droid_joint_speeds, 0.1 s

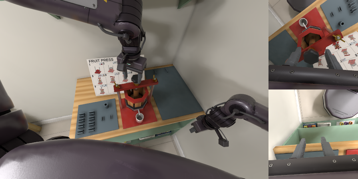R joints 63 76 -86 123 -74 -17 110, 338 -302 129, 0 0 -100, -41 91 0, 40. L joints 139 22 -126 110 -60 36 -20, 444 83 365, 1 -1 -100, 24 97 -1, 63. Torso joints 829. Base. Head 11 54. Camera 127 11 730, 57 12 -82, 19 -98 0

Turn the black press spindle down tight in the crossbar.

[-0.01, 0.00, 0.00, -0.03, 0.02, 0.00, -0.03, 0.64, 0.18, 0.48, -0.30, 0.82, 0.21, -0.37, 0.20, 0.64, 0.003, 0.000, 0.000, 0.00, 0.00, 0.00]
